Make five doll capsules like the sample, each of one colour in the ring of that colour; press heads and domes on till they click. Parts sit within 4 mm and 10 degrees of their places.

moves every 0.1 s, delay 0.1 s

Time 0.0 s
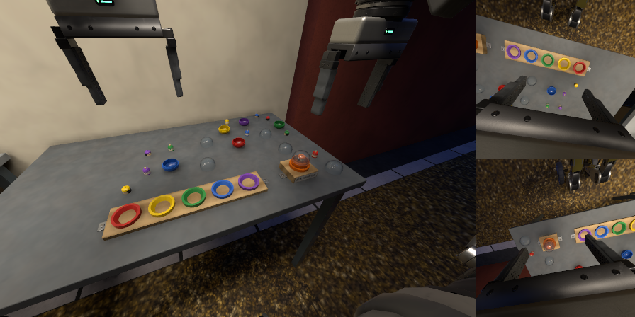C538 R550531327500600500407500464110e603490280 L459524321500600500407500464110e424483260 E479538

hold
R500497500 L500497500
R500490500e500491500 L500490500e500491500
R500481500e500482500 L500482500e500482500
R500476500e500477500 L500476500e501477500
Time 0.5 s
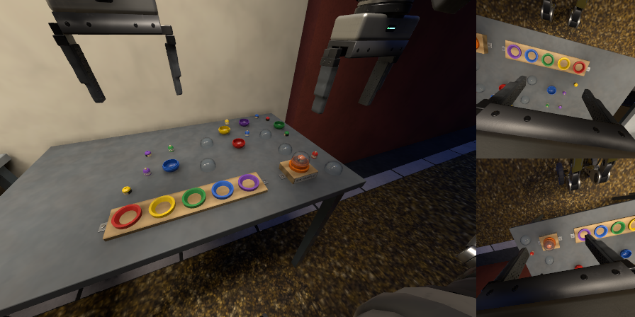C538 R550530327500600500407500464110e603491280 L459523321500600500407500464110e424484260 E479538

R500476500e499477500 L500476500e501478500
R500479500e500478500 L500478500e500479500
R500485500e501481500 L500485500e498480500
L500493500
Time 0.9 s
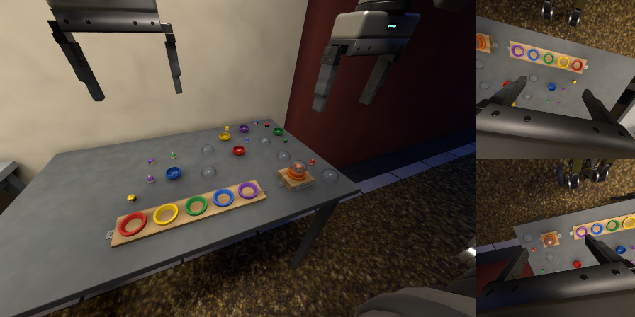C538 R550530327500600500407500464110e602491280 L459523321500600500407500464110e425484260 E479538

L500499500
hold
hold
hold
B500500499
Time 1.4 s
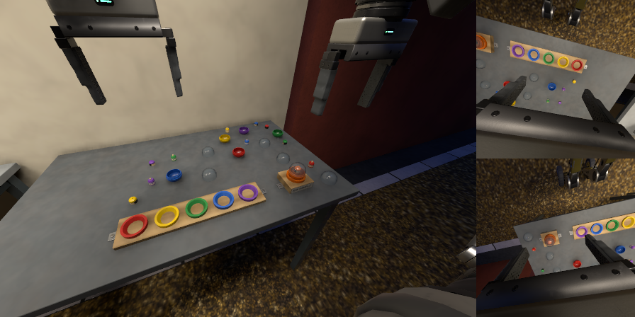C538 R550531327500600500407500464110e603490280 L459524321500600500407500464110e424483260 E479538

B500500490
B500500475
L501500500 B500500458
R502500500 L502500500 B500500444
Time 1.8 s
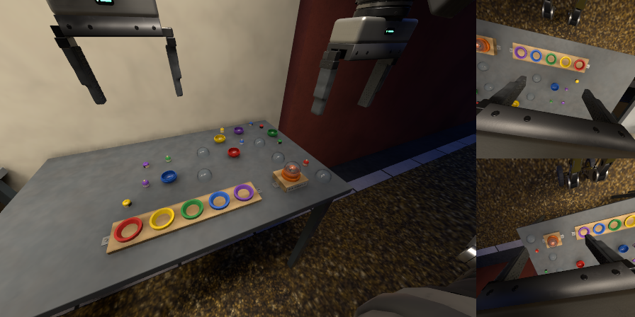C538 R550531327500600500407500464110e602490281 L459524321500600500407500464110e424483258 E479538

B500500435
R501500499 L501500500 B500500431
B500500431
B500500436
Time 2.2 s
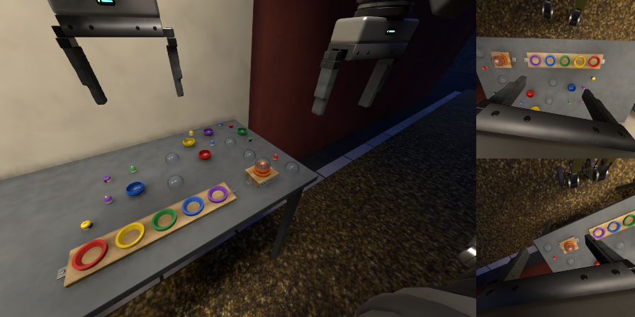C538 R550531327500600500407500464110e601490282 L459524321500600500407500464110e423483258 E479538

B500500446
B500500460
B500500476
R499499501 B502500492
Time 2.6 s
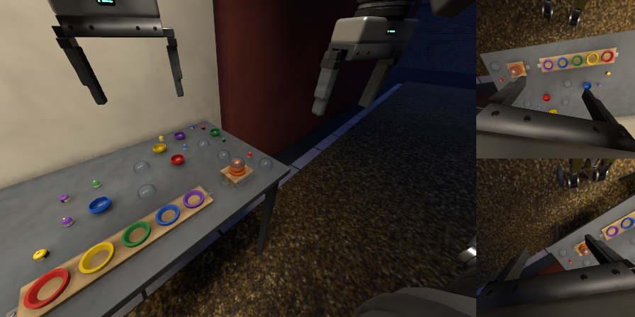C538 R550531327500600500407500464110e602490281 L459524321500600500407500464110e424483259 E479538

R498499501 L498500500 B511500504
R498500501 B525500511
B540501515
B552501518
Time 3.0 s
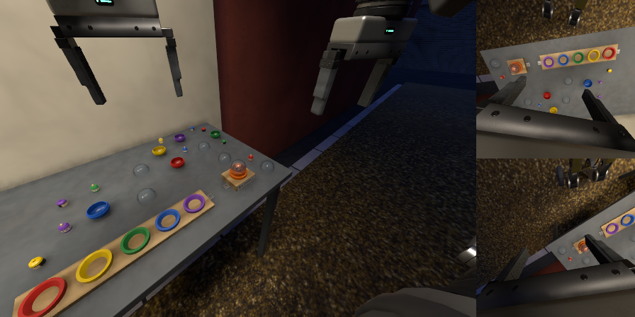C538 R550530327500600500407500464110e603490278 L459524322500600501407500464110e425483259 E479538

B559501520
B561501521
L500500500 B558501520
B552501518
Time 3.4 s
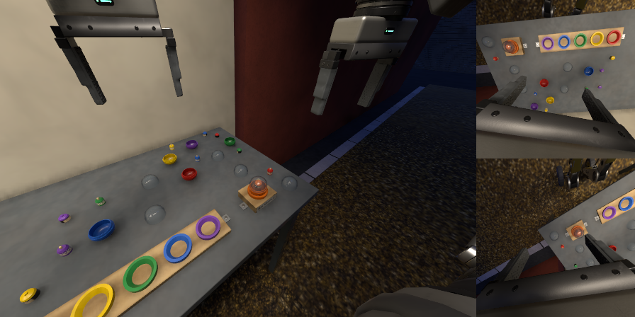C538 R550531327500600500407500464110e603490280 L459524321500600500407500464110e424483259 E479538

B542501515
B528500511
L501499498 B513500505
hold
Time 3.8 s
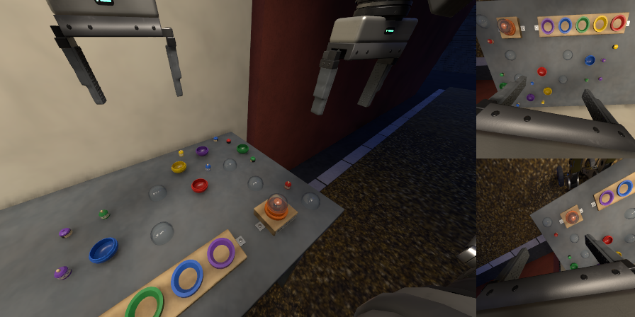C538 R550531327500600500407500464110e603490278 L459524321500600500407500464110e425483259 E479538

hold
hold
hold
hold
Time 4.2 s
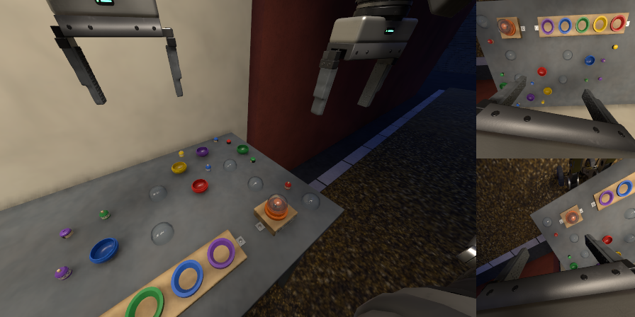C538 R550531327500600500407500464110e603490280 L459524321500600500407500464110e424483260 E479538

hold
E501500
E514506
E542518
E574532
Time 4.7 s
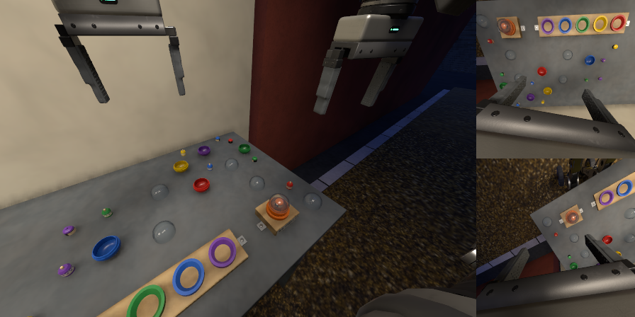C539 R553530326500600500406500467110e604490277 L461524323500600500406500467110e425483262 E481538

E597541
E601543
E583535
E552522
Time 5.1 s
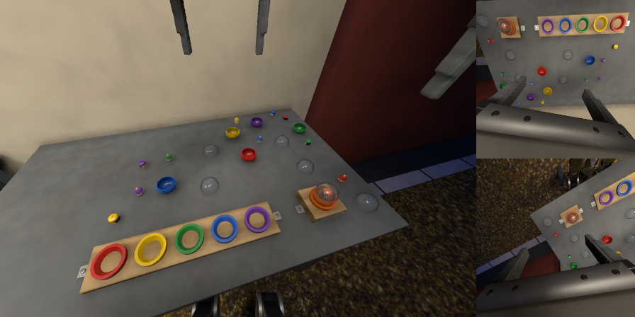C549 R588527297500600500400500509110e614486232 L503520332500600500400500509110e445479291 E505549

hold
hold
hold
hold
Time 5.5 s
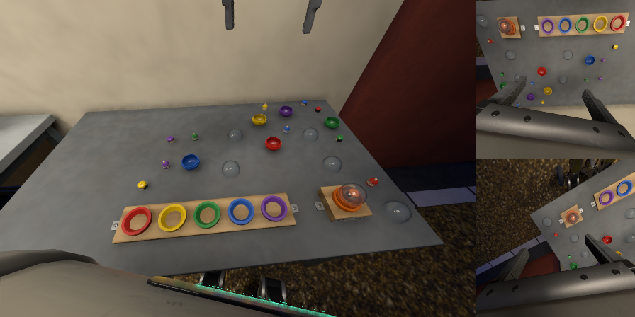C551 R593526290500600500402500518110e614485222 L512519331500600500402500517110e450479296 E510551

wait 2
L491515500500497500464
L481530500500494500500
L473540501500493500500
L472543500500492500500e468507504
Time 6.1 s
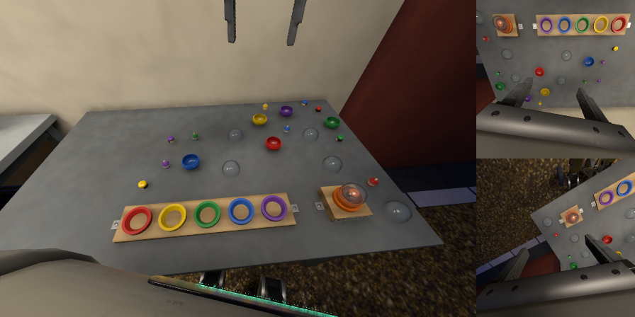C551 R593526290500600500402500518110e614485222 L507528331500600501401500512074e441480298 E510551

L472545500500491500500e470508503
L472545500500491500500e472509503
L471545500500492500500e474511503
L471544500499492500500e476512503
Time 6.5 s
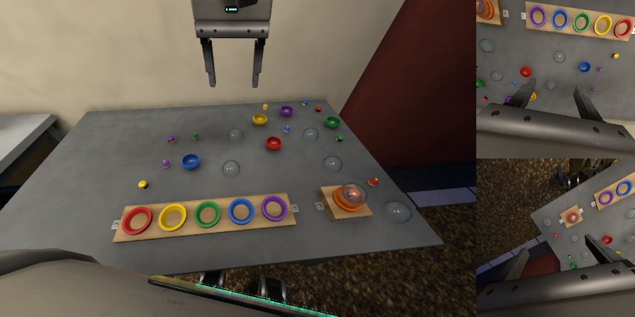C551 R593526290500600500402500518110e614486222 L496545332500600501400500501074e432483299 E510551

L472544500499491500500e478513503
L472544500500491500500e476519505
L472545500500492500500e474526507
L472545500500492500500e472532508
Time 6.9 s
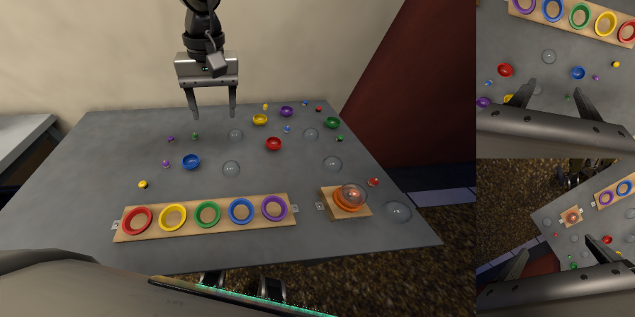C551 R593526290500600500402500518110e614486222 L484564331500600500401500488074e422489301 E510551

L472545500500492500500e472536507
L472544500500491500500e474535504
L471544500500491500500e475536501
L472543500500492500500e478532498
